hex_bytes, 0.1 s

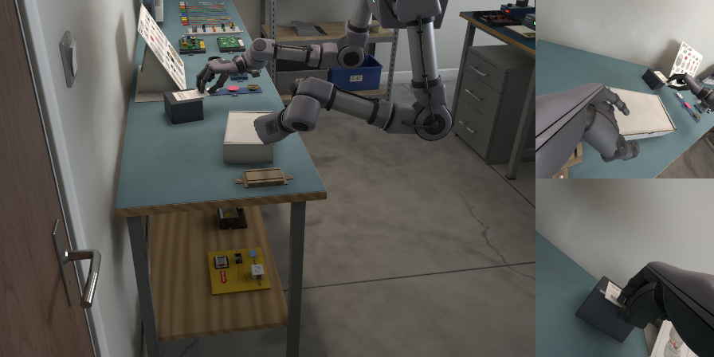R -214 689 1773, -56 80 -22, -74 -60 -30, 8, tips 15 36 124, 21 57 126, 5 60 125, -11 40 66, -27 38 60. L 19 650 1407, 17 50 85, 96 -26 -4, 32, tips 15 -14 124, 23 -79 126, 5 -44 74, -11 -40 66, -27 -38 59. Base. Camera 771, 0 51 86, 100 0 0

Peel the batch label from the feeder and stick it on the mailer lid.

8008067FC800800800FFF7FF8237F17FF7EE7F28007FD7F38008007F3800800800800800800800800800AA4800800800800800800800800800800800800800800800800800800
